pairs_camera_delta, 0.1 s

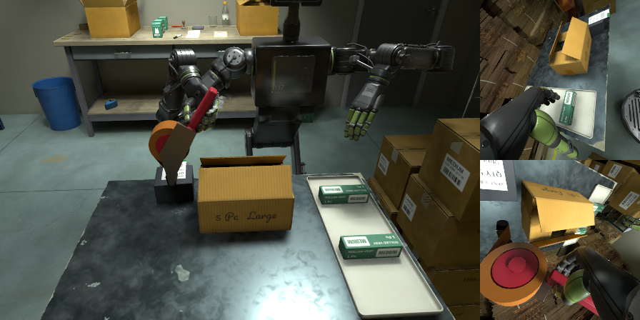R -120 -94 873, -13 69 -72, 77 53 37, 17, tips 13 28 124, 23 60 126, 4 59 125, -12 56 121, -27 55 109. L 372 -105 1035, 10 79 61, 70 -49 52, 96, tips 15 11 123, 21 -104 124, 4 -105 125, -12 -106 121, -28 -104 102. Base. Camera 680, 0 -85 -53

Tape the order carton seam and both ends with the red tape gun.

R: position x=-23 y=+7 z=+2 rotation rx=+0.5 ry=+4.5 rz=-7.3 grip=-15 thumb thumb_x=-2 thumb_y=+31 thumb_z=-12 index index_x=-3 index_y=-21 index_z=-9 middle middle_x=+0 middle_y=-3 middle_z=-1 ring ring_x=+0 ring_y=-5 ring_z=-2 little little_x=+0 little_y=-1 little_z=+0 | L: position x=-36 y=+9 z=-15 rotation rx=-0.9 ry=-1.0 rz=+0.6 thumb thumb_x=+2 thumb_y=+15 thumb_z=-8 index index_x=+0 index_y=-12 index_z=-7 middle middle_x=+0 middle_y=-12 middle_z=-6 ring ring_x=+0 ring_y=-10 ring_z=-5 little little_x=-1 little_y=-13 little_z=-9 | base forward=+0 left=+0 turn_left=+0.0
